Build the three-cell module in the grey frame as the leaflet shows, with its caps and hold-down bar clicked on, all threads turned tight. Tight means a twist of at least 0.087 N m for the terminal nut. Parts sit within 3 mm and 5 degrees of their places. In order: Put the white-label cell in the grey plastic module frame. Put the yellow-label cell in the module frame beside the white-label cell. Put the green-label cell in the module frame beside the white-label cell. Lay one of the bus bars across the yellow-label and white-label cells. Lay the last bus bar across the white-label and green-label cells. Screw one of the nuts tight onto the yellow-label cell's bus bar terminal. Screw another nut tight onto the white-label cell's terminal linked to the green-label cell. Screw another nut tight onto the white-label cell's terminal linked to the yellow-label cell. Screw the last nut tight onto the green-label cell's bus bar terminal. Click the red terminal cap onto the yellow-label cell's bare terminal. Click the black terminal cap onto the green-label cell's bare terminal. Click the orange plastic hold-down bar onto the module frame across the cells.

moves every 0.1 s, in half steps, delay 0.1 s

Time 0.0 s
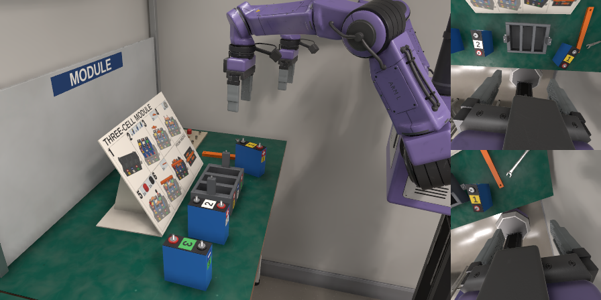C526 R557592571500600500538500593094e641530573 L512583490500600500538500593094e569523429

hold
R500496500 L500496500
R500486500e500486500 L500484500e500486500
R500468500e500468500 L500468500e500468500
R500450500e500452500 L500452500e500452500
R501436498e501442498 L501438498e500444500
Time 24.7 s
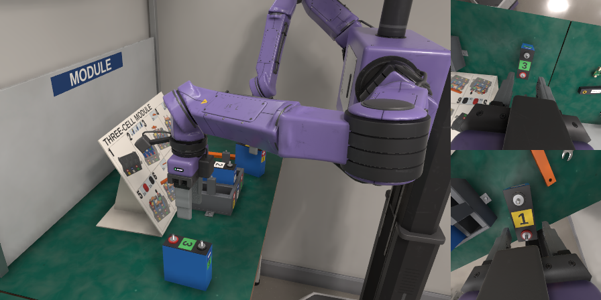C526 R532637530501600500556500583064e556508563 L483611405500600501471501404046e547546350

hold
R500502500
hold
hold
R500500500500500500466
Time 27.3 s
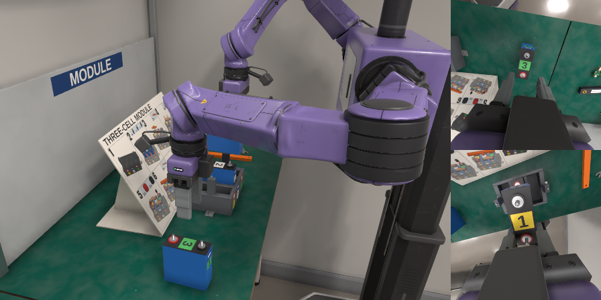C526 R508598489502600500532499595040e555503549 L483611405500600501471501404046e547546350

R465526437501488503500
R478526464
R490520484
hold
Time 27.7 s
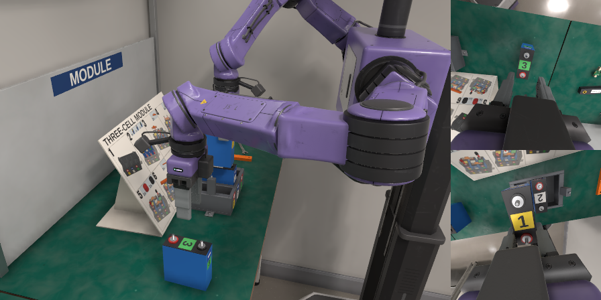C526 R502603479501600500525499597040e548509539 L483611405500600501471501404046e547545350

hold
hold
hold
R500504500
R500514500
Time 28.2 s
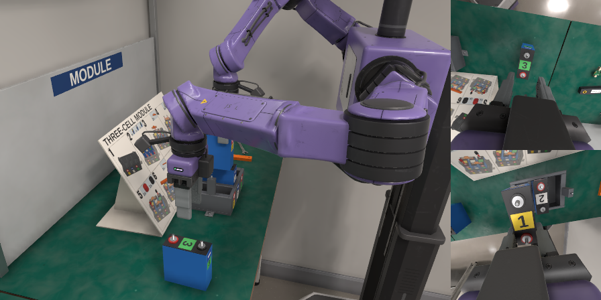C526 R502604479501600500525500597040e547510538 L483611405500600501471501404046e547545350

R499534502
R501554503
R502570501
R502574501501500503500e476538485
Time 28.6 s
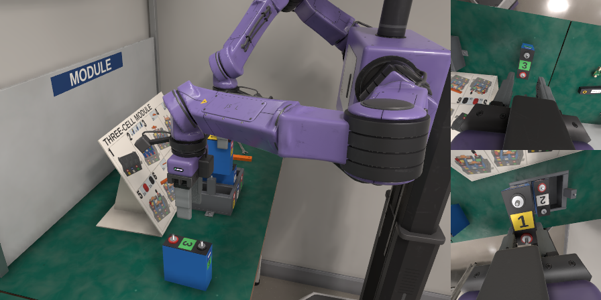C526 R502609479501600500525500597040e546512537 L483611405500600501471501404046e547545350

R502568501e479536489
R502556501e482532491
R502544501e488524489
R503538499e490520488
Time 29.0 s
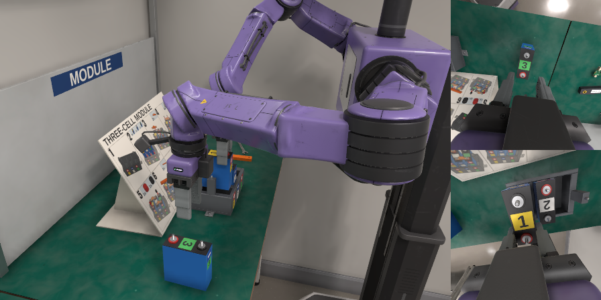C526 R502622479501600500525499597040e542518535 L483611405500600501471501404046e547545350

R502542501e489524487
R499554502e485532485
R497552501e487530486
R500544500e490526485
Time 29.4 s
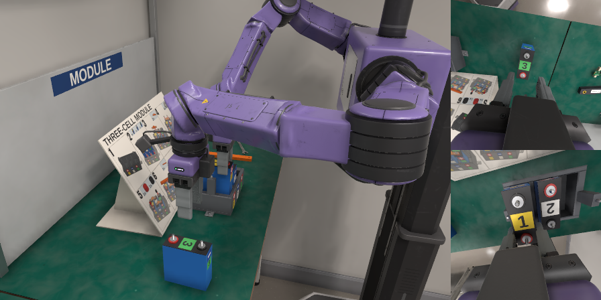C526 R502629479501600500525499597040e540523533 L484611405500600501471501404046e547545350

R502532501e492520489
R502520501e496512491
R501510503e497506496
Re500502496
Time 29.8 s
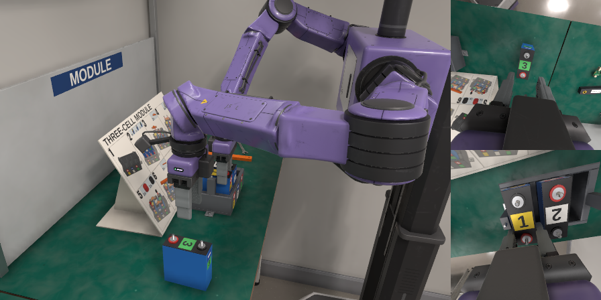C526 R502637479501600500525499597040e538527531 L483611405500600501471501404046e547545350

R500498500
hold
hold
Re504492484
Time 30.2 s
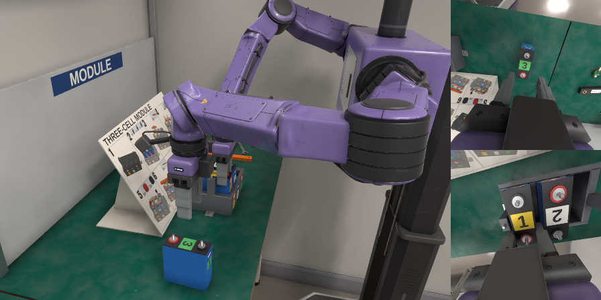C526 R502637479501600500525500597040e538528532 L483611405500600501471501404046e547545350

Re510482469
Re515470454
Re521466439
Re519468442
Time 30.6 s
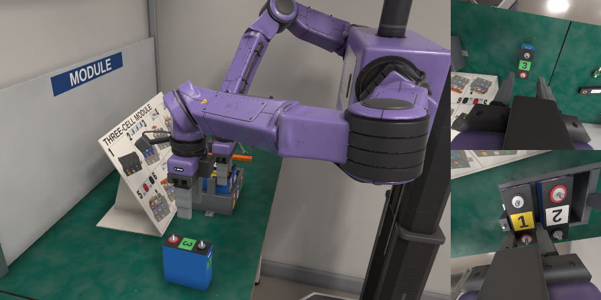C526 R502637479501600500525500597040e539526530 L483611405500600500471501404046e547545350

hold
hold
hold
hold
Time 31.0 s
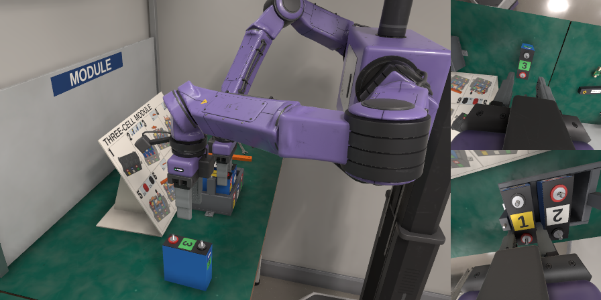C526 R502637479501600500525500597040e541523524 L483611405500600501471501404046e547545350

hold
hold
R500496500
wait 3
R502494501
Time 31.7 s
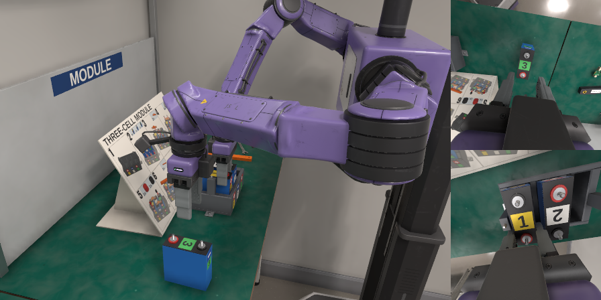C526 R502637479501600500525500597040e541522523 L483611405500600501471501404046e547545350

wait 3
R500494500499500502510 L496506503499502502518
R500498500500500500506 L491516504
R500492500 L482534509
R501484503e501496516 L473550513500500500500
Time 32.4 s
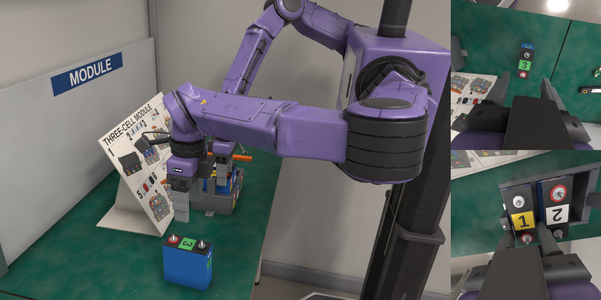C526 R502636479500600500525500597050e541522523 L483612405500600500470500405064e546545350

R500456504e505480530 L465562515
R500430513e514462541 L463564515
R503406542500502500500e528440560 L470552514
R509398574500506500500e544422571 L479538509
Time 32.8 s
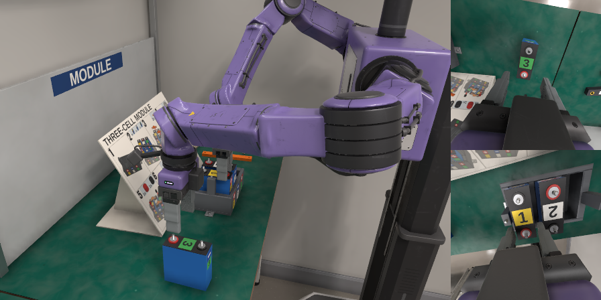C526 R502631479501600500525500597046e542519527 L478620407500600500470500405064e540544354

R514404611500508500500
R518422638500510500500 L495508504
R522442656500510500500
R522460665501510498500e562460614 L499500502
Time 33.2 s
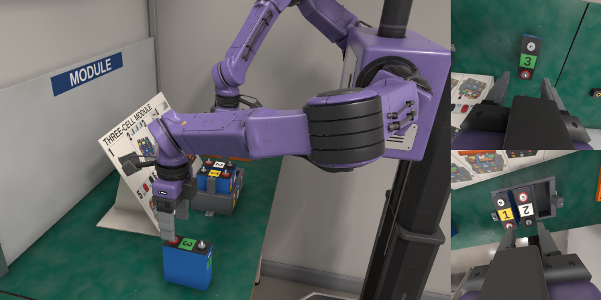C526 R504616494500600500529500596046e550507540 L475625408500600500470500405064e536544357

R522472669501510498500e562474614
R523482672501512498500e563486612
R523490672501512498500e567494605
R525496673501512498500e568502599
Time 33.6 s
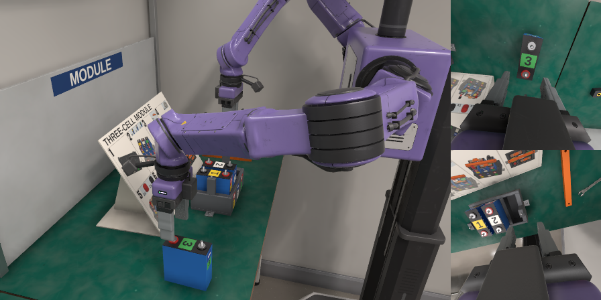C526 R507610521500600500534500594046e560501558 L475625408500600500470500405064e536544357

R524502670501510498500e567510592
R523504663501510498500e565514583
R521508646501510498500e556518570
R517508622e546518555
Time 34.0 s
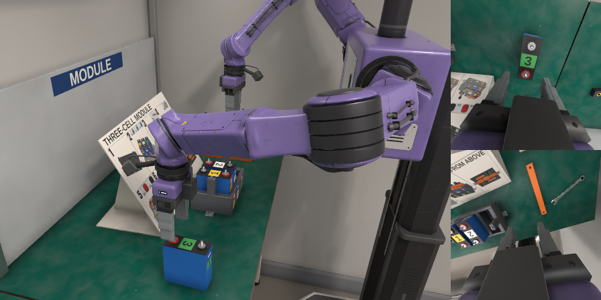C526 R510609548500600500540500592046e571502574 L475625408500600500470500405064e536544357

R514508591503506499500e532514539
R511506562
R507504535
R502502517
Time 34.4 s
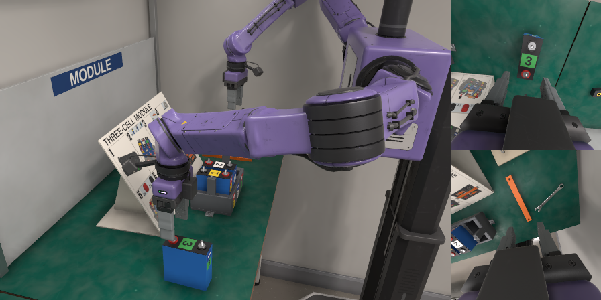C526 R512610565500600500543500590046e577505582 L475625409500600500470500405064e536544357

hold
hold
hold
L500506500
L499516502
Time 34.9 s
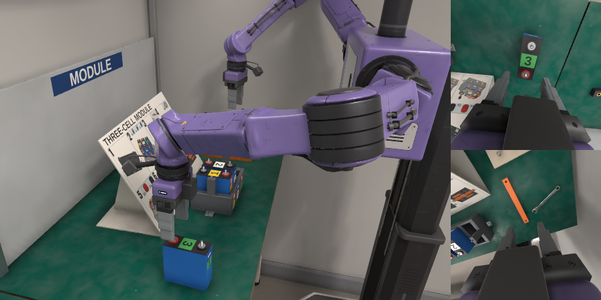C526 R512611567500600500543499590046e578505583 L475625408500600500470500405064e536544357

L500534500
L500550500
L500558500
L500556500
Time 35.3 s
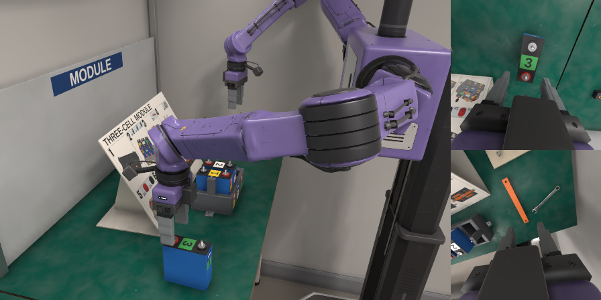C526 R512611567500600501543499590046e577505582 L475630408500600500470500405064e535545358

L500546500
L500534500500500500500
hold
hold
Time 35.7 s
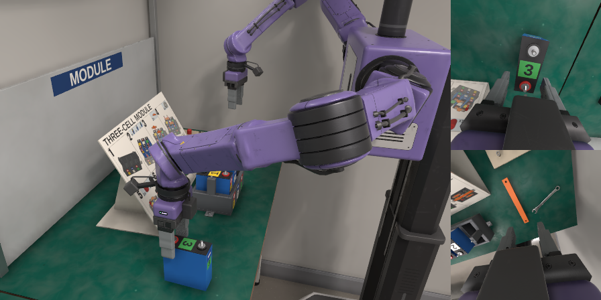C526 R512611567500600501543499590046e577505582 L475638408500600500470500405064e533546359

hold
hold
L500500500500500500466
hold
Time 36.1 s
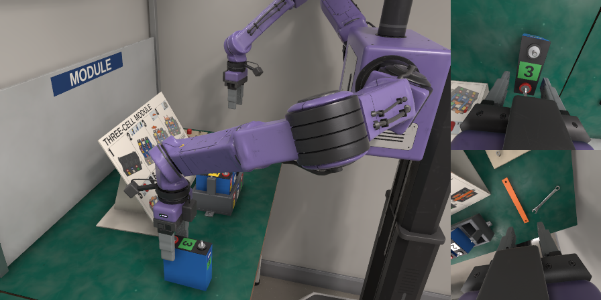C526 R512611567500600501543499590046e577505582 L475639409500600500470500405064e532546360

hold
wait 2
L500492500
L502482501
L503460504500496500500
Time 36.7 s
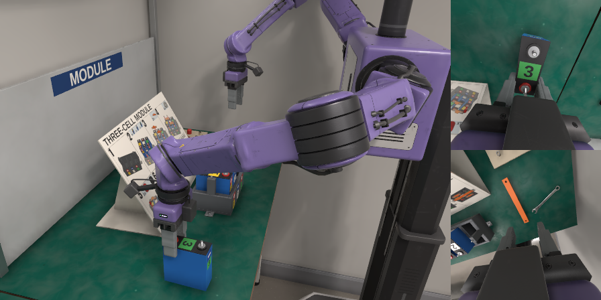C526 R512611567500600501543499590046e577505582 L475639408500600500470500405040e532546360

L503438511498492499500
L508414527498478499500e510480494
L515394544498462499500
L524390567500440500500
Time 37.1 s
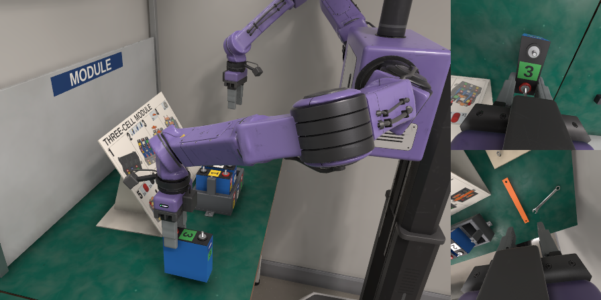C526 R512611566501600501543499590046e577505582 L475632410500600500474500403040e534544359

L530396581500424500500
L535412593500414500500
L537426598500408500500
L537440598501408498500
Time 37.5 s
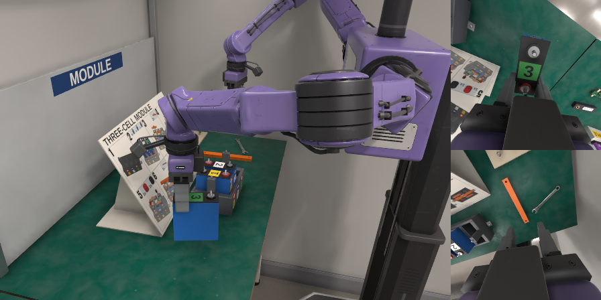C526 R512611567501600501543499590046e577505582 L479616421500600500512500401040e533538361

L537450598501408498500e469444556
L537458598501408498500e468446562
L538464599499408497500
L539468597499408497500
